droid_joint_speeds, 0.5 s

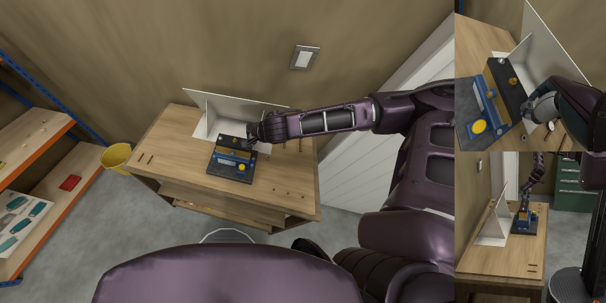R joints 99 43 -119 127 41 -60 88, 456 -88 195, -1 0 -100, 97 24 -1, 5, tips 13 29 104, 13 54 105, 6 38 53, -8 36 47, -18 35 43. Torso joints 785. Base. Head 0 57. Camera 120 -2 653, 54 0 -84, 0 -100 0

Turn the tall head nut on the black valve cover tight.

[0.39, -0.95, -0.44, -0.47, 1.19, -0.59, 2.07, 1.00, 0.000, 0.000, 0.000, 0.000, 0.000, 0.000, 0.000, 0.000, 0.000, 0.000, 0.000, 0.000, 0.000, 0.000, 0.000, 0.003, 0.000, 0.000, 0.000, 0.00, 0.00]
